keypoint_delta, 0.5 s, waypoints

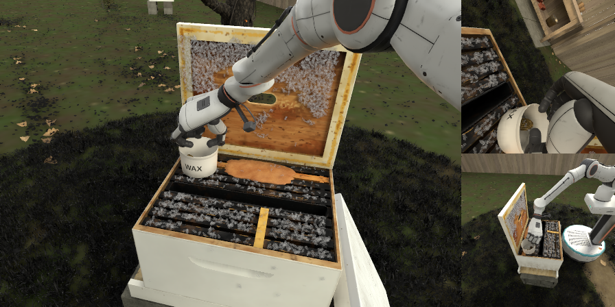R -79 477 767, -2 92 40, -100 1 -8, 21, tips 24 37 155, 24 96 157, 9 62 105, -14 57 93, -31 56 84. Camera 1220, 1 55 84, 100 -2 0

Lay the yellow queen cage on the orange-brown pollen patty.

R607510380510518435501516449t500500500i499500500m500500499r500500500l500500500
